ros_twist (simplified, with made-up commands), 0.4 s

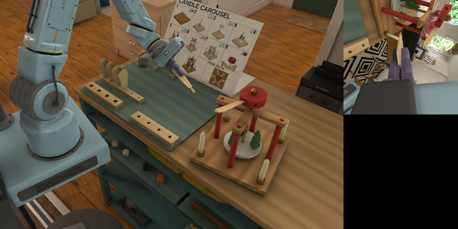R 455 -96 206, 19 -83 -53, 44 -41 80, 2. Base. Camera -30 -710 710, 45 61 -65, 81 -59 1

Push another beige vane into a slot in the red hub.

twist: {linear: {x: 0.028, y: -0.116, z: 0.033}, angular: {x: -0.63, y: -0.02, z: 0.22}}
gripper: {position: 0.000}
cmd_vel: {linear: {x: 0.000, y: 0.000}, angular: {z: 0.000}}
